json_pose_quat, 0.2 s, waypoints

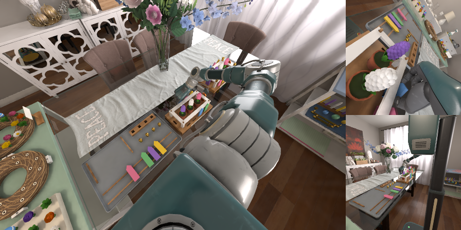R 401 -438 99, 23 -2 -97, 9 100 0, 19, tips 15 23 124, 15 70 125, 6 45 63, -10 43 56, -22 41 51. Base. Head -46 60. Camera 98 -54 755, 34 -35 -87, -72 -69 0
{"arm": {"position": [0.401, -0.438, 0.099], "rotation": [0.114, 0.045, 0.992, -0.006], "gripper": 0.019, "thumb": [0.015, 0.023, 0.124], "index": [0.015, 0.070, 0.125], "middle": [0.006, 0.045, 0.063], "ring": [-0.010, 0.043, 0.056], "little": [-0.022, 0.041, 0.051]}, "base": [0.000, 0.000, 0.000], "head": [-0.803, 1.051]}

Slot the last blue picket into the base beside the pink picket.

{"arm": {"position": [0.402, -0.438, 0.100], "rotation": [0.112, 0.045, 0.993, -0.006], "gripper": 0.022, "thumb": [0.015, 0.020, 0.124], "index": [0.015, 0.072, 0.125], "ring": [-0.010, 0.044, 0.055], "little": [-0.021, 0.041, 0.051]}, "head": [-0.797, 1.049]}
